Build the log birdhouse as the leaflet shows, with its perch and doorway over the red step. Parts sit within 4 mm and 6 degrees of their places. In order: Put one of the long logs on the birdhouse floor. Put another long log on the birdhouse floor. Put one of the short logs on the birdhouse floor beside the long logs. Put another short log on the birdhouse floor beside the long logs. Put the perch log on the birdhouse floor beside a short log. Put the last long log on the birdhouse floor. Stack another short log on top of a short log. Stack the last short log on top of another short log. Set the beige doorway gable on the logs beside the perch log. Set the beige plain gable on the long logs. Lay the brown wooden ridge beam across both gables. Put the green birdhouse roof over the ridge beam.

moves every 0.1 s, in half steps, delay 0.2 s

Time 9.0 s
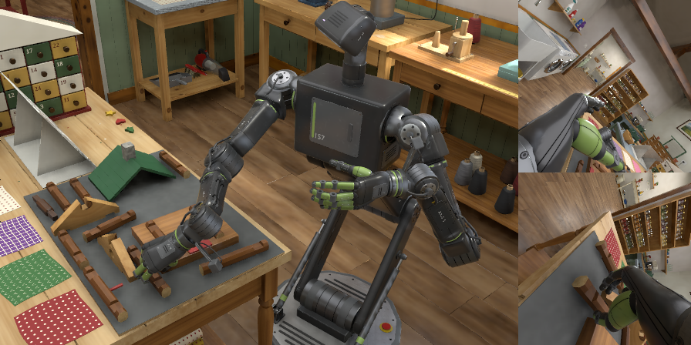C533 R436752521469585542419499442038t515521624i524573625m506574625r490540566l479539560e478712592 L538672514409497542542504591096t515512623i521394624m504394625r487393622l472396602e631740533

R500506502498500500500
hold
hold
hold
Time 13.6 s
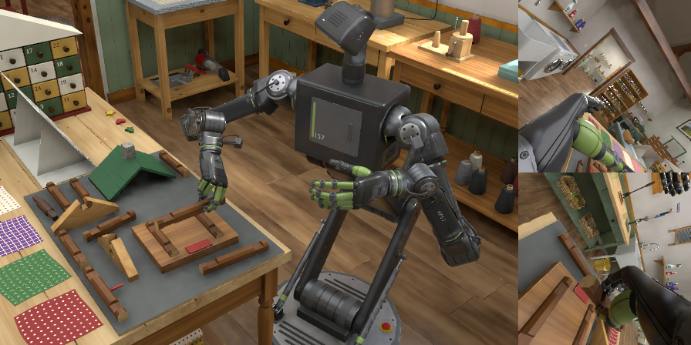C533 R465729563456585471555500416020t515530624i524565625m507565625r490542556l478542551e452718660 L538672515409497542542505591096t515512623i521394624m504394625r487393622l472396602e631740533

R500536500
R500530500
R500520500
Rt504525490r500501499
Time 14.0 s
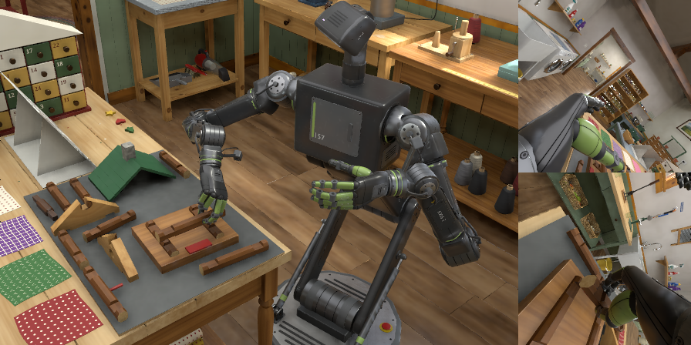C533 R465738562456585471555500416020t515530624i524565625m507565625r490542556l478542551e454721663 L538672515409497542542505591096t515512623i521394624m504394625r487393622l472396602e631740533

R502500502
hold
hold
hold
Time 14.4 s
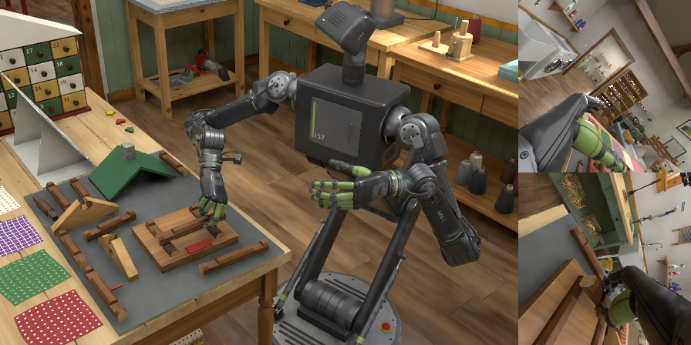C533 R465739562456585471555500416020t516530624i524565625m507565625r490543556l478542551e454722663 L538672515409497542542505591096t515512623i521394624m504394625r487393622l472396602e631740533

hold
hold
R502496500
hold
R502498500
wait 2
R501514504496498501500
